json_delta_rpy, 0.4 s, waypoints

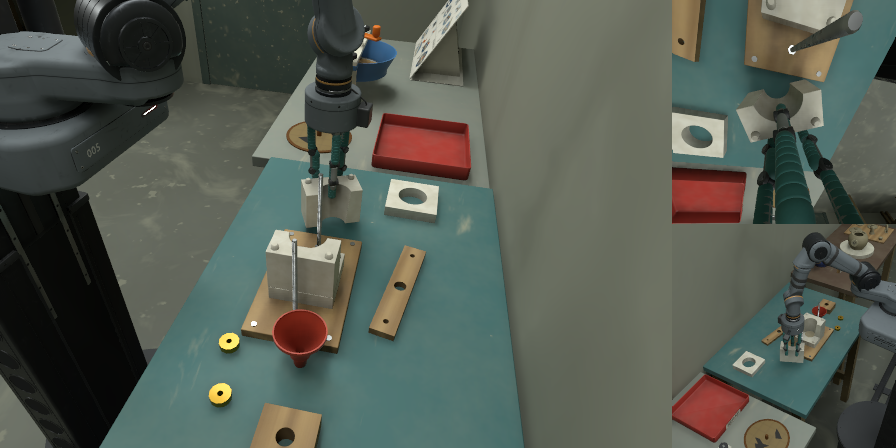R 405 288 97, 0 0 -100, -50 -87 0, 39. Base. Camera 612 -463 628, -19 75 -63, 96 28 5

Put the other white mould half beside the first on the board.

{"arm": {"position": {"x": 5.2, "y": -35.9, "z": 144.3}, "rotation": {"roll": 0.0, "pitch": -0.1, "yaw": -7.8}, "grip": 0.22}}
